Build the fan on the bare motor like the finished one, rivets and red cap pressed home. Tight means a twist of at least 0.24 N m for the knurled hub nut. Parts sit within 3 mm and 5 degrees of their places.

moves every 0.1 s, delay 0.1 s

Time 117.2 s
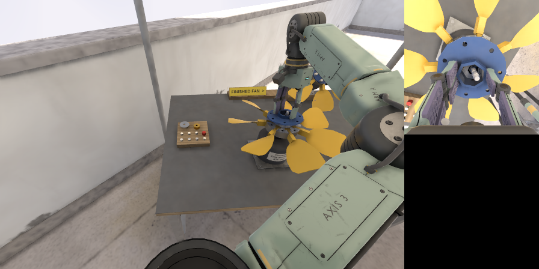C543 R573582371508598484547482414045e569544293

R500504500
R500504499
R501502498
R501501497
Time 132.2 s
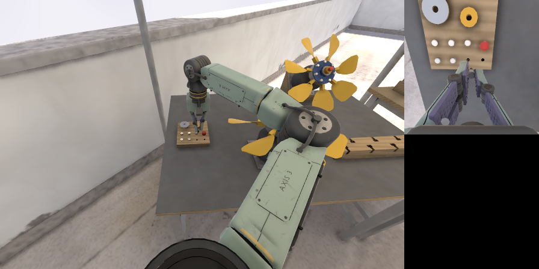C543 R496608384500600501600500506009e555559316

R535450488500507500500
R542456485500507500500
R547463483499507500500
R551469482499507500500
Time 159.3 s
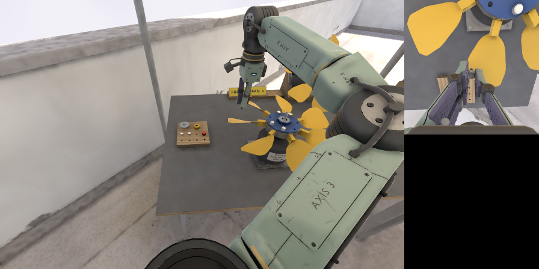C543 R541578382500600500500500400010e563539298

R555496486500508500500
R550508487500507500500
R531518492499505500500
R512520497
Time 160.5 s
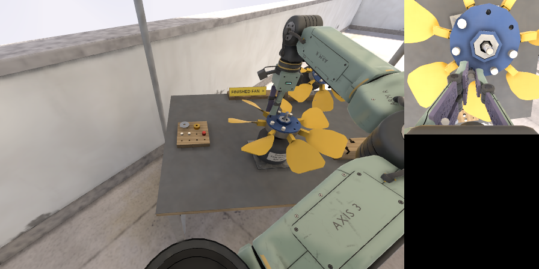C543 R564584376500600500488500401010e571542288

R500507500
R500509500
R500511500
R500512500500500500500
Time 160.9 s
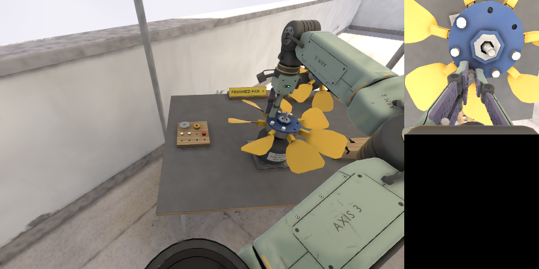C543 R564587376500600500488500401010e571543288

R500511500
R500513500
hold
hold
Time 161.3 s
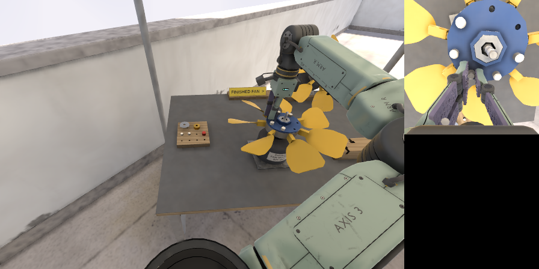C543 R564589376500600501488501401010e572544288

R500504500
R500500500
R500497500
R500496500
hold
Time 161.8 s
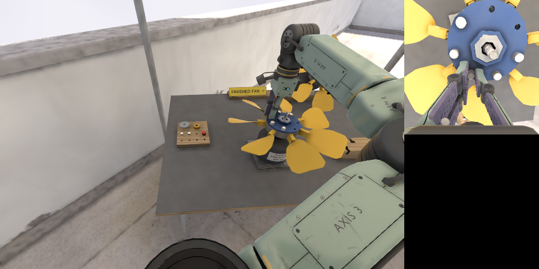C543 R564588376500600500488500401010e572544288

hold
hold
R500498500
R500499500500500499510
hold
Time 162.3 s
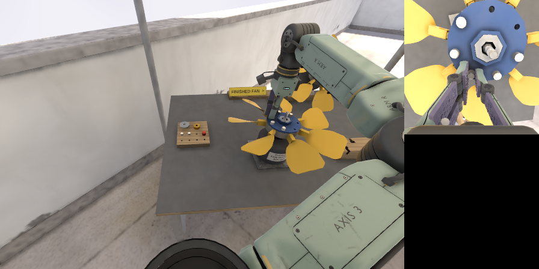C543 R564588376499600500488500401010e572544288

R500499500500500500500
hold
hold
hold
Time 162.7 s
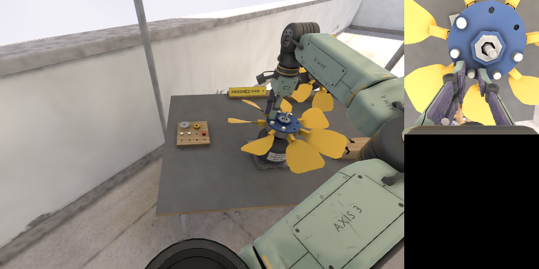C543 R564588376500600500488500401020e572543288

hold
R498487500
R493475501500499500503
R474474506500497500500
R455484510500494500500
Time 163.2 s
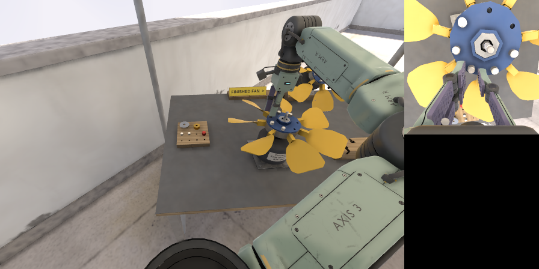C543 R563582376500600500488500401020e570541288

R444500514500492500500
R441512514500491500500
R443520513500490500500
R444523512500489500500e485505523
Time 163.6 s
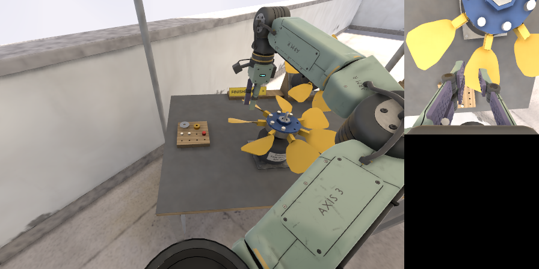C543 R541581382500600500499500400023e564540297

R445525512500489500500
R444527512500489500500
R446528513500489501500
R447530512500489501500
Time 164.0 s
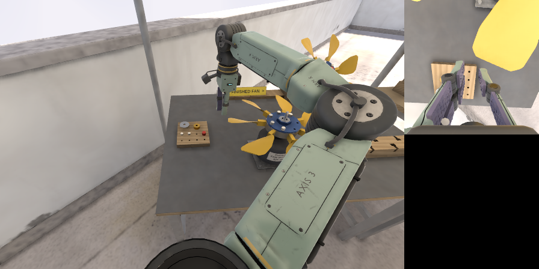C543 R517591387501600500515500401023e557543307

R447533512501489501500
R451536511501490500500
R456540510500491500500
R463544509500492500500
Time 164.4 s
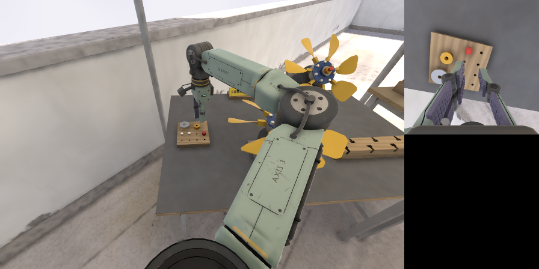C543 R495605392500600500531500405023e548550319

R477539505501495501500
R489529502501497501500
R497516501
hold
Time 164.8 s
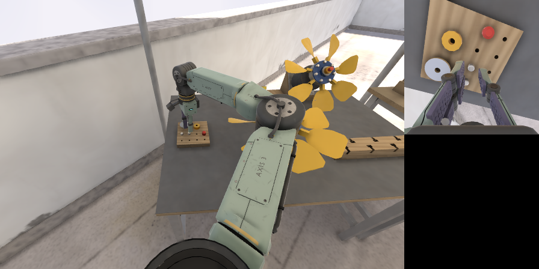C543 R484621394500600500539500408023e542558325

hold
R501500500
hold
hold
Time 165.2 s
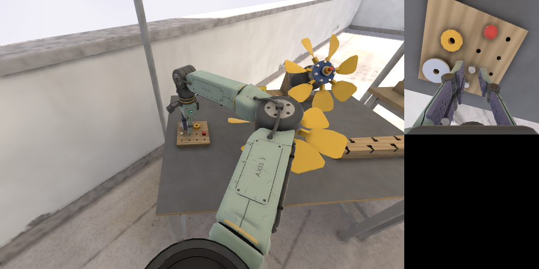C543 R484623395500600500539500408023e542559325

R500509499
R501517499500500500477
R501514499
R500505500
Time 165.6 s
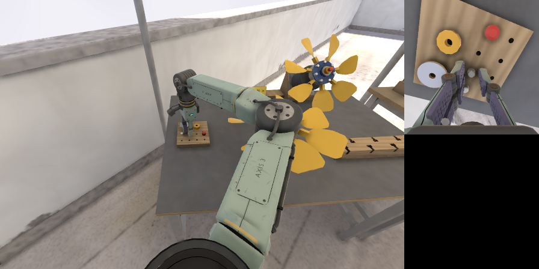C543 R484627394500600500539500408021e542560325

R500500500
R500500500
hold
hold
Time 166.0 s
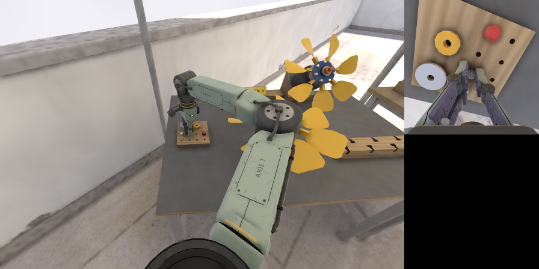C543 R484628394500600500539500408010e543561325

hold
hold
hold
R500488500
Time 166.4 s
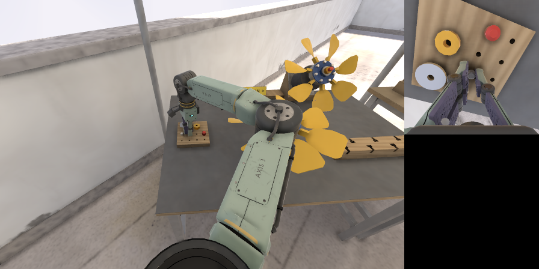C543 R484628394500600500539500408010e543561326

R502474500
R509459498500502500500
R517451496500504500500
R528450493499507500500
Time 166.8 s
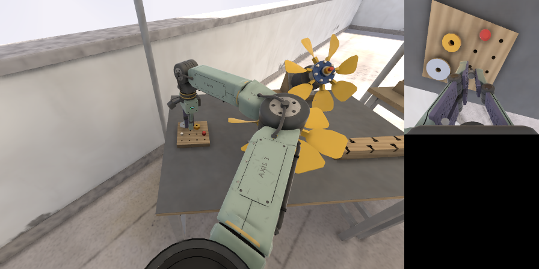C543 R487615394500600501537501407010e543556324

R538452490499509500500
R545459488499509500500
R548463487500510500500
R552466487500511499500
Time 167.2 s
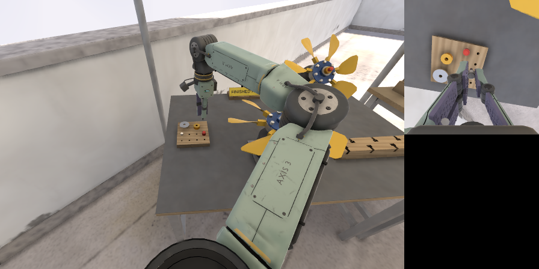C543 R503596389499600500526500403010e550546315

R553469486499511499500
R553472486499511500500
R554474486500512500500
R555475486500512500500e514487473
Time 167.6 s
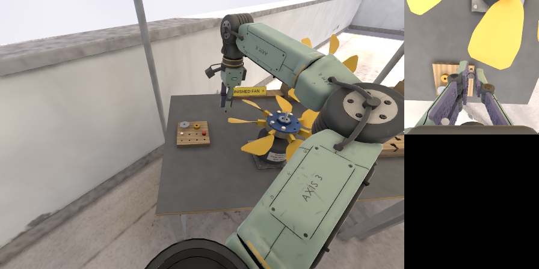C543 R525583383500600500509500400010e559540303

R556475485499512499500
R555477485499512499500
R555479486500511500500
R559481485500511500500
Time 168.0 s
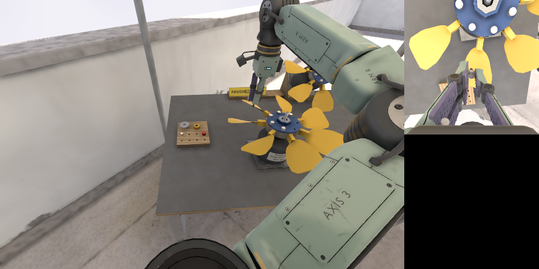C543 R549572377500600500491500400010e565536292

R558485485500511499500
R557494485500510499500
R557505485500509499500
R546523488500508500500
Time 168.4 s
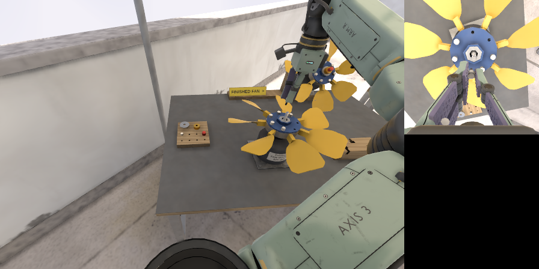C543 R574568370500600500476500403010e569535285

R532536492500507500500
R517536496499504499500
R505525498500502499500
R500512500
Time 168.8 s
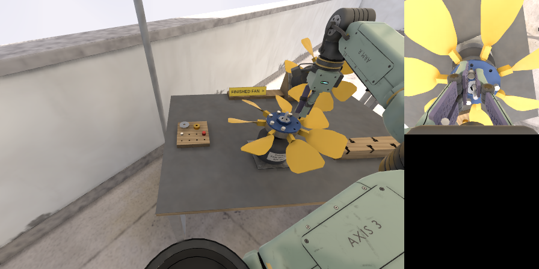C543 R586581367500600500468500405010e574541281

R500504500
hold
hold
R500503500
R499506500
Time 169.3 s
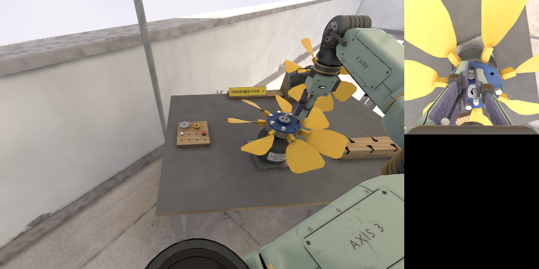C543 R586583367500600500468500405010e575542280

R500508500
R500507500
R500508499
R500510500
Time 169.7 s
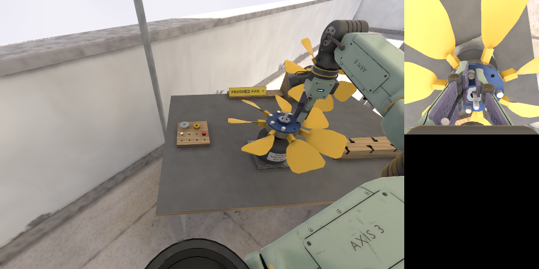C543 R586585367500600500467500405010e576543280

R500512500
R500513500
R499513500
R500514500
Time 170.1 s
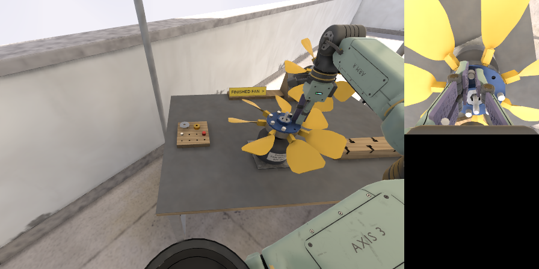C543 R586587367501600501467501405010e576545279

hold
hold
R500507500
R500501500
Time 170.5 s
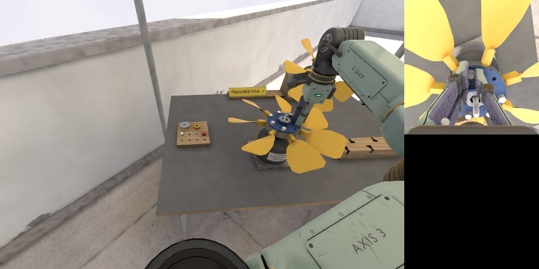C543 R586588367500600501467501405010e577545279

R500499500
R500498500499500500500
hold
hold
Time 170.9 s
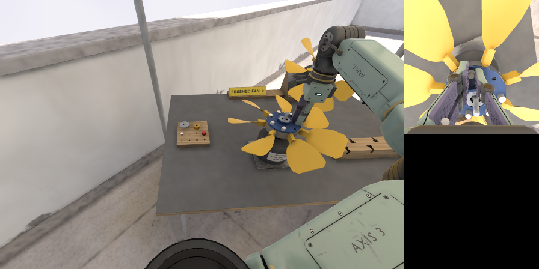C543 R586588367500600500467500405010e576545279

hold
R500499500500500500510
hold
hold
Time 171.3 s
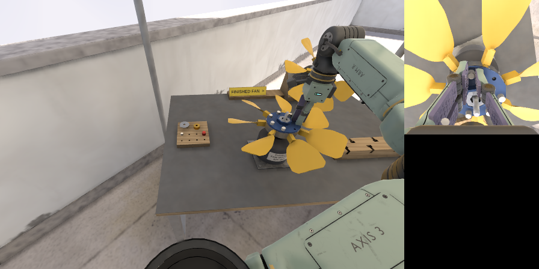C543 R586588367500600500467500405011e576545279

hold
hold
hold
R500487500
R497472501500499500500
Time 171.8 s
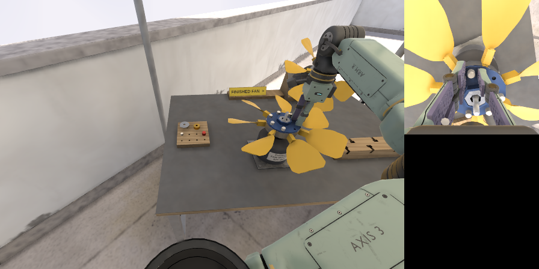C543 R586587367500600500467500405020e576545279

R485460503500497500503
R471458507500494500500
R456472511500492500500e485482512
R446488513500491500500
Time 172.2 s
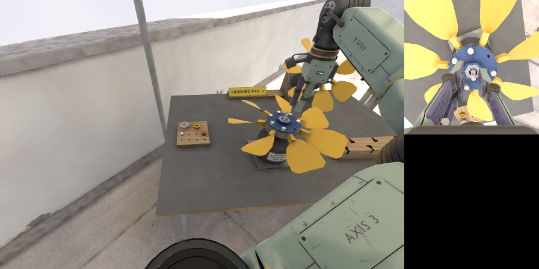C543 R577571369500600500473500404023e572538283

R443504514500490500500
R440512515500489500500
R443518514500489500500
R443521513500489501500
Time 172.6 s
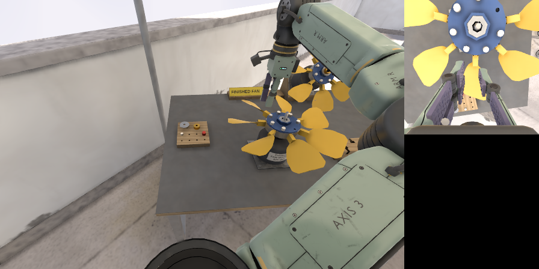C543 R553573375501600500488500401023e567535288

R445524513500489501500
R446524513500488501500
R444525513500487500500
R445525513500488500500
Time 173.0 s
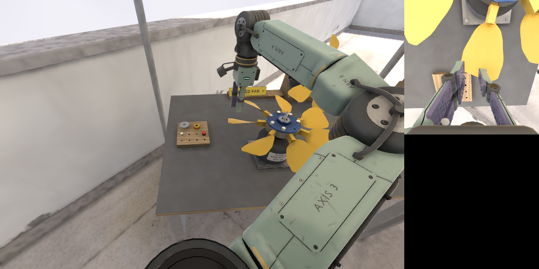C543 R529583381500600500506500400023e563539297

R445525513500488500500
R446526513500488501500
R447527513500489501500
R447529513501489501500e475511527
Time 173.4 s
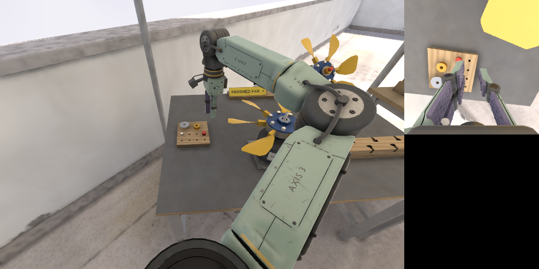C543 R506594386500600499523499403023e555544310

R449531512501489500500
R450534512501490500500
R456538511500492501500
R463541509500493501500
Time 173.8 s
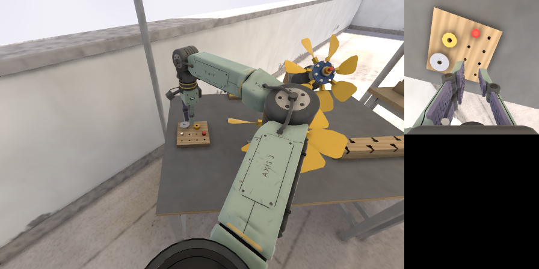C543 R484608392500600500538499407023e544550322

R476538506501495500500
R489529502501497500500
R497516500
R500505500
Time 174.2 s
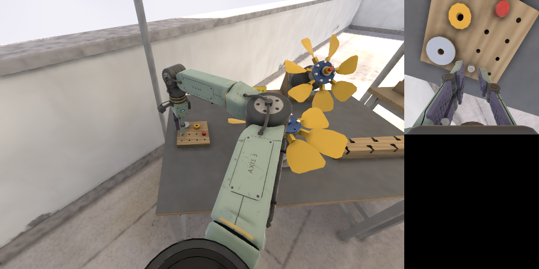C543 R475623394500600499544499410023e537558328

hold
hold
R501509500
R501517500500499500477
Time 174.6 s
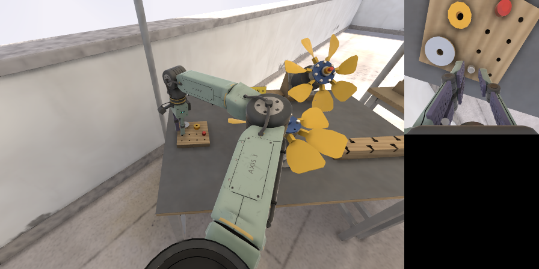C543 R475623394500600500544500410023e537558328

R501515500
hold
hold
hold
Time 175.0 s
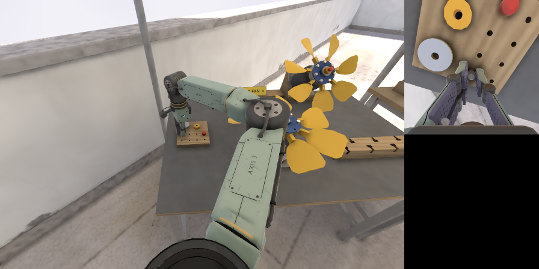C543 R476628394500600500544500410011e537561328

hold
hold
hold
hold
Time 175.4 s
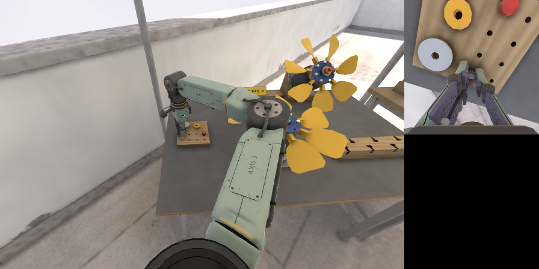C543 R476628394500600500544500410010e537561328

hold
R500488500
R501475500500501500500
R507462498500505500500
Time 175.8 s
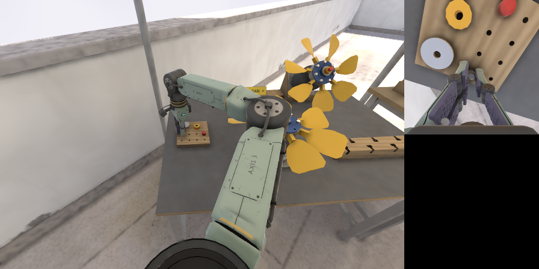C543 R476624394500600500544500410010e537560328

R516455495500510500500
R527452491500514500500
R535457488499517500500
R541462487499519500500
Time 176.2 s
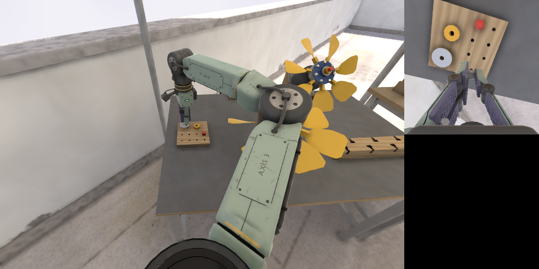C543 R484606391500600501529501404010e541551323

R543467486499520500500
R546471485500522500500e526488473
R547475484499523500500e527496474
R548477484499523499500e524495474
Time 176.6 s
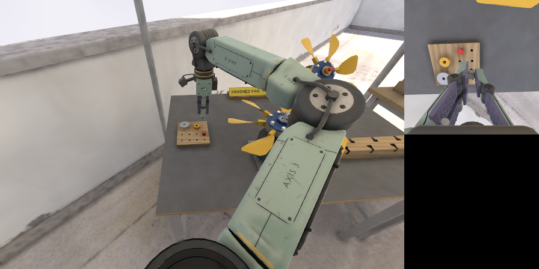C543 R503592385499600501499501400010e552543312

R548479484499524499500
R549480483500524499500
R548481484500524500500
R549481484499524500500
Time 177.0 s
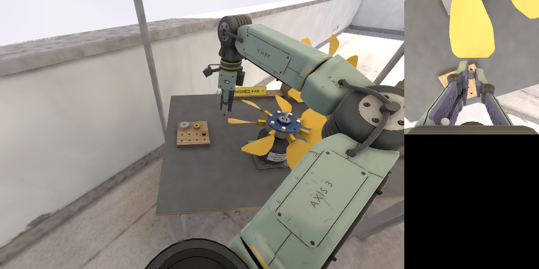C543 R523583378500600501464501407010e562539300

R549481484499524500500
R550482483500524500500e513496474
R550483483500523500500e514503478
R552486483499522500500e512502478
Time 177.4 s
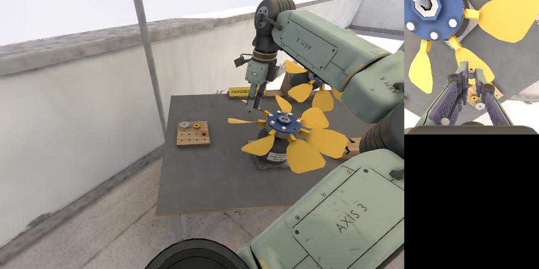C543 R544575370499600501434500425010e568536287

R553488483499522499500e512506480
R553494482500520499500e513510482
R553502482500519499500e512508481
R546515485499517500500e509504480
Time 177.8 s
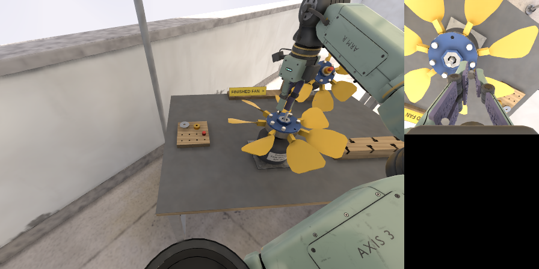C543 R567571363500600501414500449010e574539279

R535527488499514500500
R519528494500509499500
R507522498
R501512500
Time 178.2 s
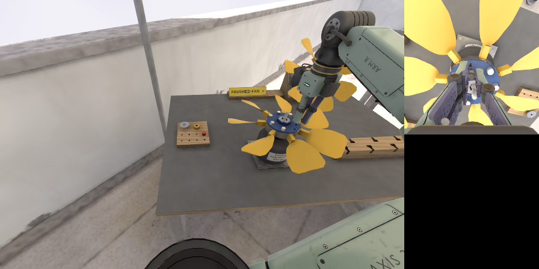C543 R580581359500600500406500465010e578542272

R500505500500500500500
R499500500
hold
hold
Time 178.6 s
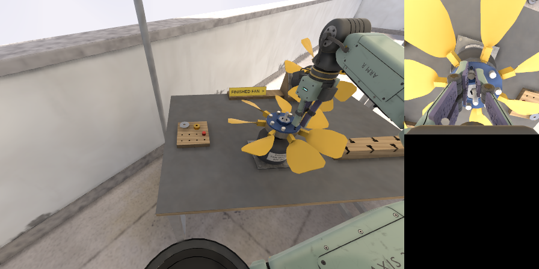C543 R580583359500600500406500466010e578544271

hold
R500503500
R500506500
R500508500
R500507500
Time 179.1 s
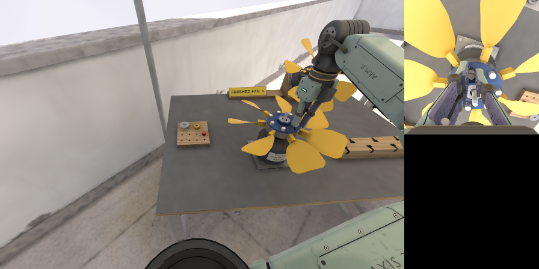C543 R580584359500600500406500465010e579544271

R500507500
R500508500
R500511500
R500511500
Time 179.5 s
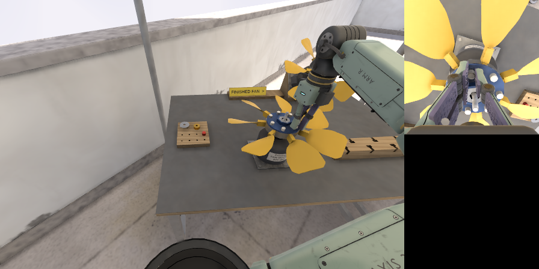C543 R580587359500600500406500465010e579545271

R500511500
R500512500
R500510500
hold
